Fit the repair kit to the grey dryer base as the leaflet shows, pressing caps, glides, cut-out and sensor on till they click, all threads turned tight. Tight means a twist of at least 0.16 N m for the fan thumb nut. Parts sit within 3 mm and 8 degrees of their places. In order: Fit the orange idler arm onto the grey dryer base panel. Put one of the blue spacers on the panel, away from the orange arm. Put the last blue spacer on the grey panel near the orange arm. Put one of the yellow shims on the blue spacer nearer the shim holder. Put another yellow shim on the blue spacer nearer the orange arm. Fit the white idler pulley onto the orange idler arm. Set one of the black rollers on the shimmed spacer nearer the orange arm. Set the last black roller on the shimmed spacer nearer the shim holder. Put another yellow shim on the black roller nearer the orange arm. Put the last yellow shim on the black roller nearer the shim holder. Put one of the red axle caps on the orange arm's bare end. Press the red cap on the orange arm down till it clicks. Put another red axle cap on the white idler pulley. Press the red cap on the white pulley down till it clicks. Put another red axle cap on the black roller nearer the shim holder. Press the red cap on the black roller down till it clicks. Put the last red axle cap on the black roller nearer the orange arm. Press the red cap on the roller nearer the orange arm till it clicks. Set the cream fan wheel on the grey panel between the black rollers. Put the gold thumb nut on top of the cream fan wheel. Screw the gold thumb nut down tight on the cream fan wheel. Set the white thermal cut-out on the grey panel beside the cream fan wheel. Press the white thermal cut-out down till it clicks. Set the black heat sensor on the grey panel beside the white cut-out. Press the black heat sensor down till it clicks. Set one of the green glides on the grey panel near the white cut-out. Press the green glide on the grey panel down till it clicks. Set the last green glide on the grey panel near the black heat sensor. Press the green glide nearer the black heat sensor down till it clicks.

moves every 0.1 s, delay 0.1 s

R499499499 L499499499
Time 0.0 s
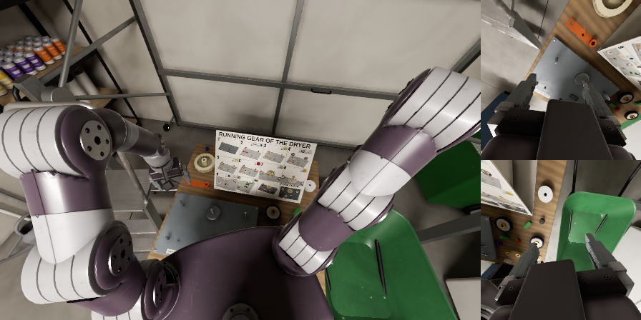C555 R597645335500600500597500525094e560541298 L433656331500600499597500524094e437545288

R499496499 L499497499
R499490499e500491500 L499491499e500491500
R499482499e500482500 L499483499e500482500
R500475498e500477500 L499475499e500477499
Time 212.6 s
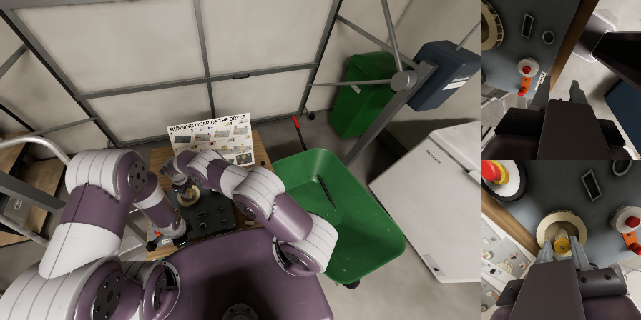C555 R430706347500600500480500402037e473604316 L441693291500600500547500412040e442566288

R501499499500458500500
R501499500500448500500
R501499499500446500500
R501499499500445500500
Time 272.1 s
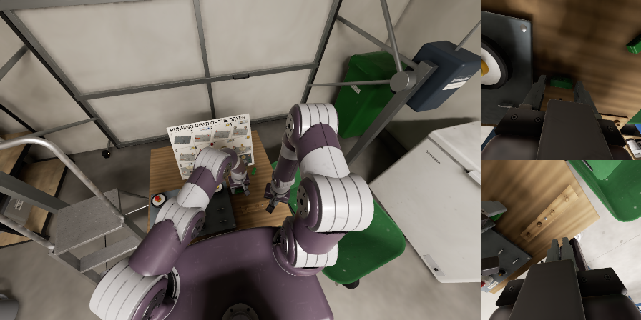C555 R531695328500600500596500471009e532568319 L493723356500600499597500523057e476608321

hold
L499499499500500500460
L500499499500500500460
L500499499500500500460
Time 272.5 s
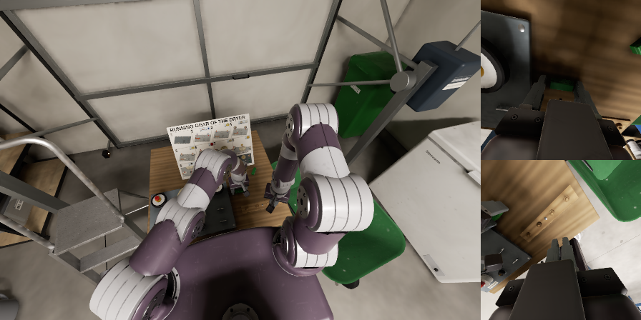C555 R531695328500600500596500471009e531568319 L493724356500600499597500523053e476609321

L499499498500500500490
L499499498500500500490
L499499499501500500490
hold
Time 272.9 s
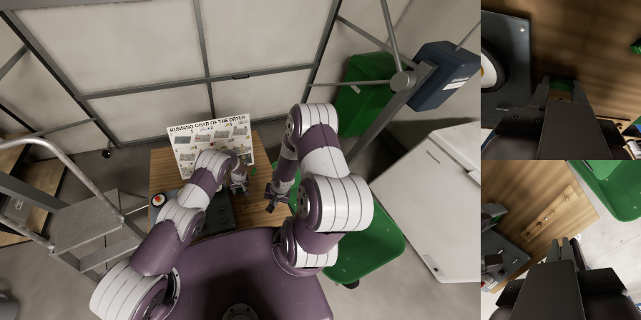C555 R531695328500600500596500471009e532568319 L493724355500600499597500522043e476609321

hold
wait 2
R497500506498496500505 L499491498
R495501512496493500500 L499483498
R496502510 L499486499
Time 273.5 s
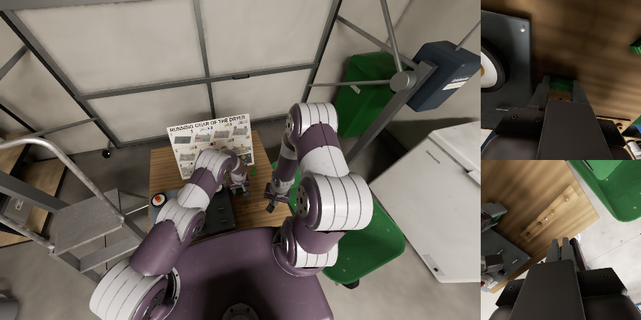C555 R531695330500600499596500473014e531568322 L493723356500600500597500522043e476608321

R498501504499498500500 L499495499
Re499499511
R500499497500500500497e500500514 Le500501499
hold
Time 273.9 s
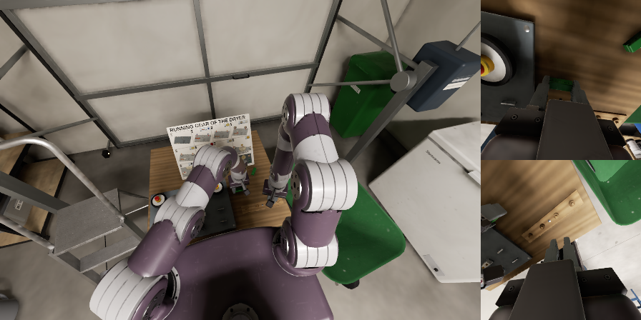C555 R530696332500600496598500478014e530569329 L493720355500600500597500523043e476604320

hold
Re498499514
R497499504500497500507e497501521 L496495496e501501500
R494502516498489500500e497500520 L490485488e496480501
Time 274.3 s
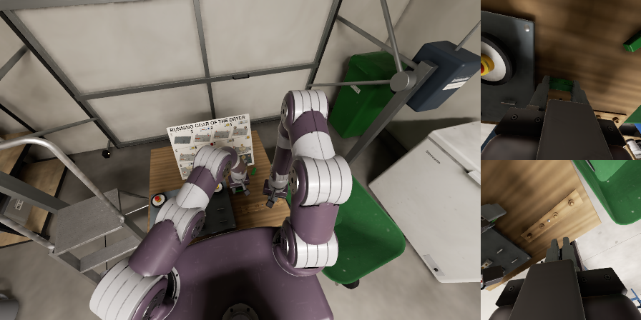C555 R530696332500600496598499478011e530569331 L493720355500600500597500522043e476605320

R491507527496481500500e496505509 L485478483e494467500
R489508535495476501508e491511515 L478477475e496479500
R486507536496472502500e490513518 L470482465e488469497
R487509539497467503507 L465490458e485473499
